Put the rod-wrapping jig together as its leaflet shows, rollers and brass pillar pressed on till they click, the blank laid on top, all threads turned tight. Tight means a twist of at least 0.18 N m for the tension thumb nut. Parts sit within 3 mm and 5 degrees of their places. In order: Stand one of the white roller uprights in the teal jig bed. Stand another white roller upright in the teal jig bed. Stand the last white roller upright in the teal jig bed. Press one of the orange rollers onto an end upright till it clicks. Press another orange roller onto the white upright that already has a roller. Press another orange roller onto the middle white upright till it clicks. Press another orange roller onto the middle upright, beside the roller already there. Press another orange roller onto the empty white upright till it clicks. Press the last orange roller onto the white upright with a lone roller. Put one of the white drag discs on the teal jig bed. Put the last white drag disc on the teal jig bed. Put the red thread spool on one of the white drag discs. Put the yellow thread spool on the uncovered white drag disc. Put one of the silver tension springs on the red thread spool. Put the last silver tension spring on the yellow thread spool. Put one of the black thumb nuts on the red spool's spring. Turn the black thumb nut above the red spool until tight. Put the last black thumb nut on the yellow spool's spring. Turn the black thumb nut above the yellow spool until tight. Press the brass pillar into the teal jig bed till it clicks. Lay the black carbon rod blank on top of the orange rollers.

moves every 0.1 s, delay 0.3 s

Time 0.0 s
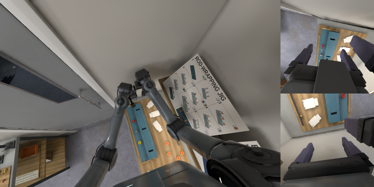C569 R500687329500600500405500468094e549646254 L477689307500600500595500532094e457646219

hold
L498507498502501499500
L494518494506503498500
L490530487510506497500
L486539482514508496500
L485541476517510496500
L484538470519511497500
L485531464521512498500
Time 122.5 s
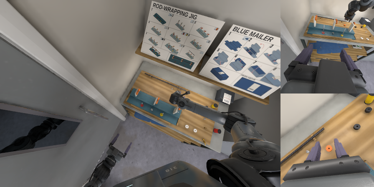C570 R596720330561569539552502415045e614627257 L470690241549542577584500446094e420618128

hold
R499501500500500500500
hold
R500500500
hold
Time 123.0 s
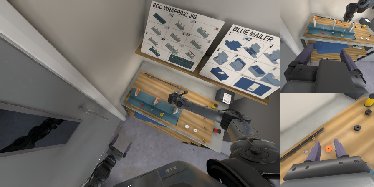C570 R595721330562568539553500415045e612628259 L470690241549542576584500446094e420618128

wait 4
R500511500
R499522500
R498523500
R499519501
R500515501
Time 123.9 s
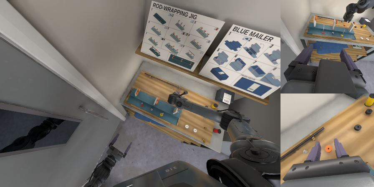C570 R596723330562568539553500415045e611628259 L470690241549542576584500446094e420618128

R499511500500500500471
R500506499
hold
R500500500
hold
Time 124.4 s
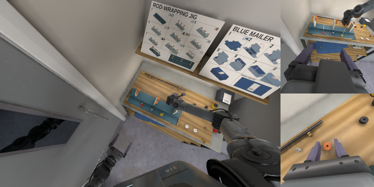C570 R595733330562568539553500415045e604632261 L470690241549542576584500446094e420618128

hold
hold
hold
R500498500
R500489500
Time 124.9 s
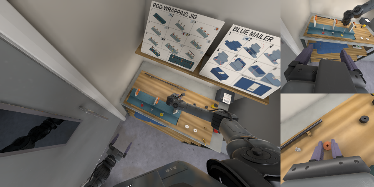C570 R595733330562568539553500415028e604633261 L470690241549542576584500446094e420618128

R500477499501500502500
R500463496506500506500
R499453490511500511500
R497451481514500516500
R494454473517500520500
R492462467517500523500e534455498
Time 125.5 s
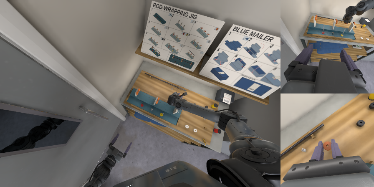C570 R595723329559569542553506415028e613628259 L470690241549542576584500446094e420618128

R492469464516500525500
R492476461515501525500
R492481461514501526500
R492486461513500527500
R492491462512499527500
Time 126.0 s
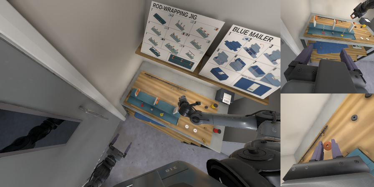C570 R591702316535571561544545422028e634605254 L470690241549542576584500446094e420618128

R492496462510499528500
R491502463508499528500
R492510465506498529500
R492517469505497528500
R495521478503496523500
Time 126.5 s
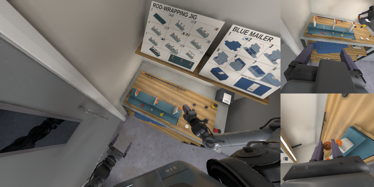C570 R586694295501563578512577437028e639600246 L470690241549542576584500446094e420618128

R497522487501497516500
R499515495500499509500
R499507499500500504500
hold
hold
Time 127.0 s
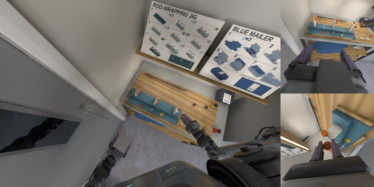C570 R582702279469546583474580445028e637608239 L470690241549542576584500446094e420618128

hold
R504506508
R507511515
R506511516
R503510514
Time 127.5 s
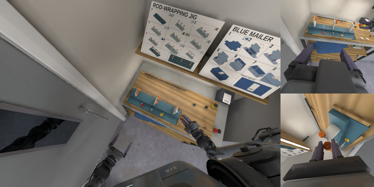C570 R581704279467545583471579446028e636610238 L470690241549542576584500446094e420618128

R500507509
R497503505
R495500503
R493500503
R494500503
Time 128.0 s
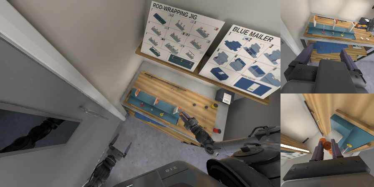C570 R584710286467545583471579446028e635612239 L470690241549542576584500446094e420618128

R496500503
R497500502
R496499502
R494499503
R493500504
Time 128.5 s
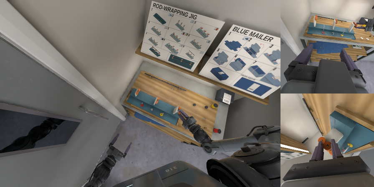C570 R581710288467545583471579446028e634613240 L470690241549542576584500446094e420618128

R495500503
hold
hold
R500500500500499500510
R500500500500499500506
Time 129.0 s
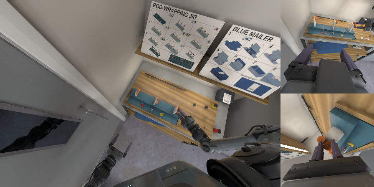C570 R578710289467545583471579445028e633613241 L470690241549542576584500446094e420618128

hold
hold
hold
hold
hold
R504500498
